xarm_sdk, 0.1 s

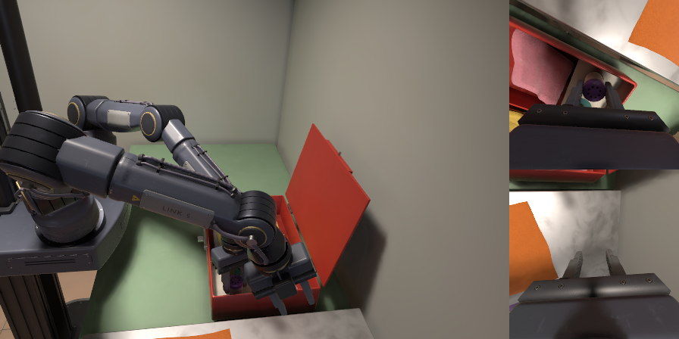R 547 -505 264, 42 0 -91, 91 0 42, 44. L 468 -292 81, 3 -8 -100, -94 -35 0, 39. Base. Camera 356 -936 815, 18 84 -51, 98 -17 7
right.set_servo_cartesian([547.3, -505.1, 263.8, 155.1, -0.2, 90.3])
right.set_gripper_position(341)
left.set_servo_cartesian([468.5, -291.5, 80.8, -179.9, -5.1, -69.5])
left.set_gripper_position(303)
base.move(0.0, 0.0, 0.0)

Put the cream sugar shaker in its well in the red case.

right.set_servo_cartesian([547.3, -505.0, 263.9, 155.1, -0.1, 90.3])
left.set_servo_cartesian([468.5, -290.9, 75.7, -179.9, -5.0, -69.5])
left.set_gripper_position(280)
